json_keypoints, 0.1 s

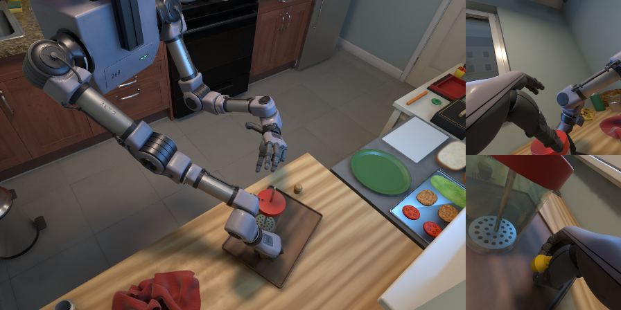R 679 -108 21, 0 0 -100, 87 50 0, 31, tips 15 23 124, 23 70 125, 5 70 125, -11 40 61, -27 38 55. L 566 35 247, 22 -82 -54, -45 40 -80, 96, tips 15 12 123, 26 -106 124, 5 -106 125, -11 -40 66, -27 -38 59. Base. Camera 756 -592 998, -30 61 -74, 86 50 7
{"right": {"points": [678.9, -107.5, 141.0, 656.5, -120.8, 21.0, 701.1, -95.2, 20.9], "thumb": [14.8, 23.5, 124.2], "index": [22.6, 70.1, 125.2], "middle": [5.0, 69.6, 125.0], "ring": [-11.4, 40.2, 60.9], "little": [-27.2, 37.8, 54.9]}, "left": {"points": [540.2, 132.8, 310.9, 540.5, 58.3, 200.4, 592.4, 11.5, 293.0], "thumb": [15.5, 12.2, 123.0], "index": [26.0, -106.0, 124.0], "middle": [5.0, -106.5, 125.2], "ring": [-11.3, -40.0, 66.1], "little": [-27.1, -37.8, 59.2]}, "base": [0.0, 0.0, 0.000]}

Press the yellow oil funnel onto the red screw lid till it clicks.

{"right": {"points": [678.9, -107.5, 143.0, 663.1, -117.0, 23.0, 694.5, -99.0, 22.9], "thumb": [15.9, 33.1, 122.0], "index": [22.5, 65.1, 124.2], "middle": [5.0, 65.4, 124.1], "ring": [-11.4, 40.2, 58.6], "little": [-27.2, 38.8, 52.9]}, "left": {"points": [538.9, 133.3, 310.9, 539.2, 58.8, 200.4, 591.1, 12.0, 293.0], "thumb": [15.5, 10.2, 123.0], "index": [25.0, -100.0, 125.0], "middle": [5.0, -104.5, 125.2], "ring": [-11.2, -40.0, 66.0], "little": [-26.8, -37.9, 59.1]}, "base": [0.0, 0.1, 0.000]}
